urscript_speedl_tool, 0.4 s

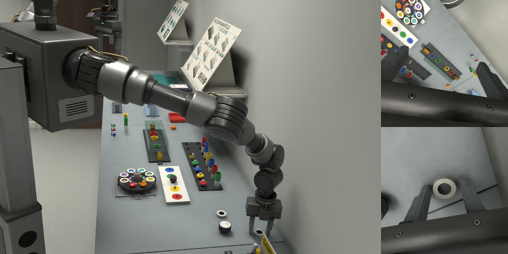R 291 792 1018, 1 100 1, 100 -1 -7, 47. L -290 305 1409, 0 100 0, -71 0 71, 110. Base. Camera 808, 3 39 92, 100 -7 0

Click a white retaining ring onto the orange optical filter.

speedl(in_tool([0.000, 0.000, 0.000, 0.00, 0.00, -0.01]), a=5) # right
rq_move(252) # right
speedl(in_tool([0.000, 0.000, 0.000, 0.00, 0.00, 0.00]), a=5) # left
rq_move(0) # left
set_base([0.000, 0.000, 0.000])
